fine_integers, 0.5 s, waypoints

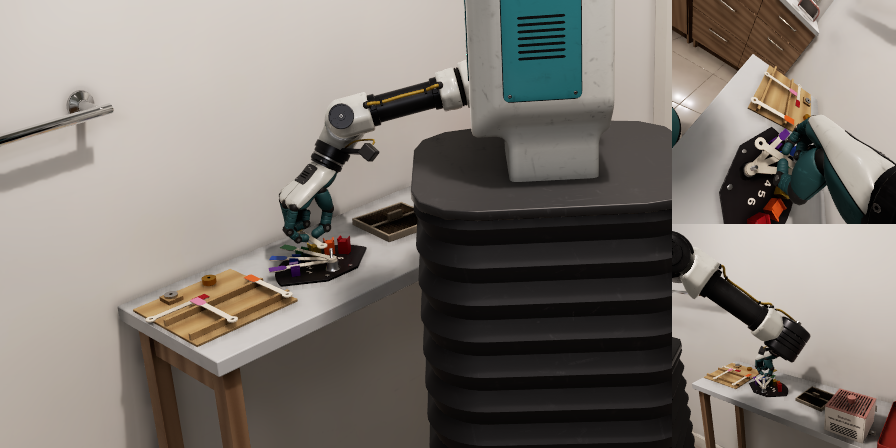R 360 -423 56, 1 0 -100, 81 59 1, 0, tips 17 35 107, 19 56 108, 6 44 68, -10 41 61, -21 40 55. Base. Camera 81 1389 840, 12 -92 -38, -99 -9 -9
35965,-42282,5564,14265,27910,101,50,1745,3459,10654,1852,5600,10815,606,4417,6844,-960,4108,6066,-2150,4027,5514,0,0,0

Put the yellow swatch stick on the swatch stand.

34199,-44912,5017,14728,27697,48,43,1737,3610,10549,1852,5341,10680,600,4424,6843,-972,4049,6116,-2126,4027,5514,26,32,10
